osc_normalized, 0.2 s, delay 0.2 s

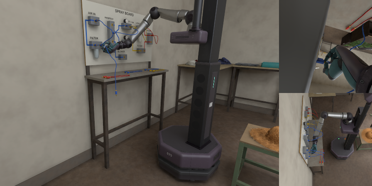R 548 500 1022, 25 88 41, -24 46 -85, 0, tips 13 37 106, 19 52 108, 6 45 62, -10 43 56, -22 41 51. Base. Camera -669 1207 996, 71 -66 -25, -68 -74 2

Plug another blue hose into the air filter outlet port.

[-0.057, 0.014, -0.011, 0.002, 0.001, 0.010, 0.93, -0.012, -0.130, 0.062, -0.028, 0.149, 0.065, 0.001, -0.002, 0.039, 0.000, -0.016, 0.038, 0.002, -0.013, 0.029, 0.002, 0.000, -0.003]
